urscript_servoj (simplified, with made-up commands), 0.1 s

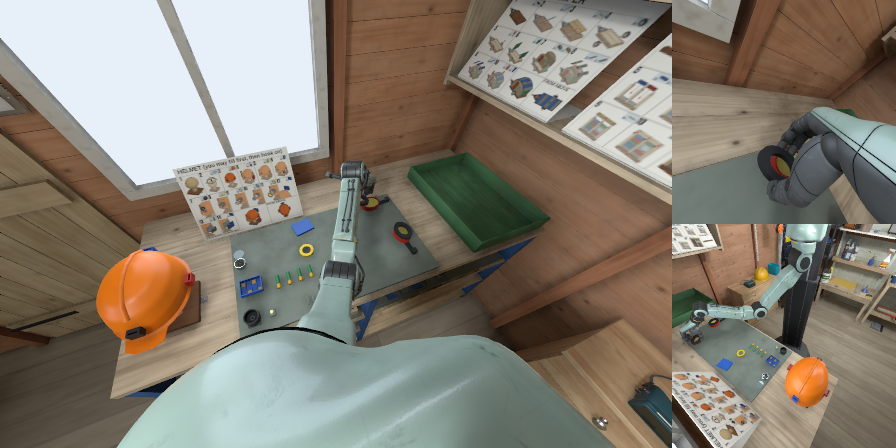R joints 44 38 74 -13 -78 20, 589 -528 93, -1 0 -100, 42 -91 0, 50, tips 19 21 148, 31 90 150, 8 90 150, -14 51 68. Torso joints 586. Base. Head -36 52. Camera 91 -44 780, 50 -36 -78, -59 -81 0
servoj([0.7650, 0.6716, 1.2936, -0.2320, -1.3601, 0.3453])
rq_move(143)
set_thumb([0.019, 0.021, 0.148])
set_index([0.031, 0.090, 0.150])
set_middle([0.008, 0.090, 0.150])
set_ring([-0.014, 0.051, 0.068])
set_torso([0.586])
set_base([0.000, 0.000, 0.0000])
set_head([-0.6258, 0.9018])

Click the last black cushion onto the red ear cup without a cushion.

servoj([0.8423, 0.6999, 1.2618, -0.0258, -1.3193, 0.0383])
rq_move(176)
set_thumb([0.020, 0.030, 0.147])
set_index([0.031, 0.085, 0.149])
set_middle([0.008, 0.086, 0.149])
set_ring([-0.013, 0.052, 0.068])
set_base([0.000, 0.000, -0.0001])
set_head([-0.6234, 0.9018])
